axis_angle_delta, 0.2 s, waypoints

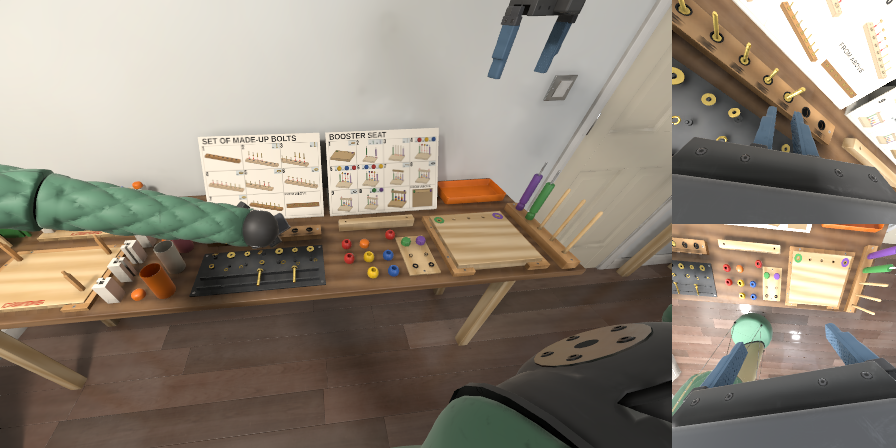R 489 -555 525, 0 0 -100, 0 -100 0, 110. L 745 -96 74, 67 -21 -71, 5 -94 33, 22. Base. Camera 137 -39 619, 69 -30 -66, -40 -92 0

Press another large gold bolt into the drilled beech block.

right position: 0.1 0.0 0.0
left position: -1.8 1.4 0.8; rotation: -0.67 0.21 0.71 26.7
base: 0.0 0.0 0.0
